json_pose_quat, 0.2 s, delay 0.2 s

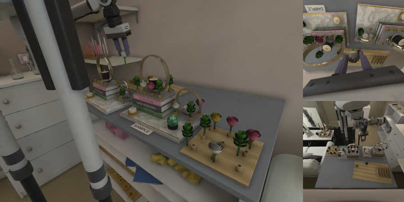R 555 -85 291, 24 -7 -97, 28 96 0, 35. Base. Camera -133 -405 351, 88 26 -39, 25 -96 -7
{"arm": {"position": [0.555, -0.085, 0.291], "rotation": [0.126, 0.139, 0.982, -0.017], "gripper": 0.035}, "base": [0.000, 0.000, 0.000]}

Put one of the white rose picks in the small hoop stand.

{"arm": {"position": [0.574, -0.002, 0.209], "rotation": [0.127, 0.148, 0.981, -0.016], "gripper": 0.033}}
